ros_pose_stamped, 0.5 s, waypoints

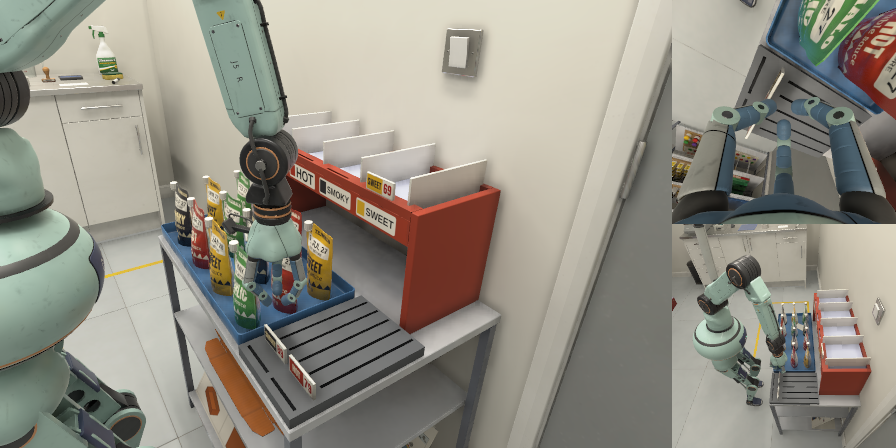R 333 -216 130, 0 0 -100, 100 0 0, 20, tips 0 -18 147, 16 9 146, -15 9 146. Base. Camera 57 -773 571, 52 73 -44, 82 -58 2
pose: {position: {x: 0.3329, y: -0.2164, z: 0.1304}, orientation: {x: 0.709, y: 0.706, z: 0.000, w: 0.001}}
gripper: {position: 0.0203}
thumb: {thumb_x: 0.0000, thumb_y: -0.0185, thumb_z: 0.1468}
index: {index_x: 0.0159, index_y: 0.0091, index_z: 0.1462}
middle: {middle_x: -0.0154, middle_y: 0.0088, middle_z: 0.1463}
base: {forward: 0.0000, left: 0.0000, turn_left: 0.000}

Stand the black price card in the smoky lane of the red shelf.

pose: {position: {x: 0.3214, y: -0.2322, z: 0.0688}, orientation: {x: 0.708, y: 0.706, z: -0.014, w: 0.003}}
gripper: {position: 0.0205}
thumb: {thumb_x: 0.0000, thumb_y: -0.0184, thumb_z: 0.1468}
index: {index_x: 0.0154, index_y: 0.0091, index_z: 0.1463}
middle: {middle_x: -0.0153, middle_y: 0.0090, middle_z: 0.1463}
base: {forward: 0.0001, left: 0.0001, turn_left: 0.000}
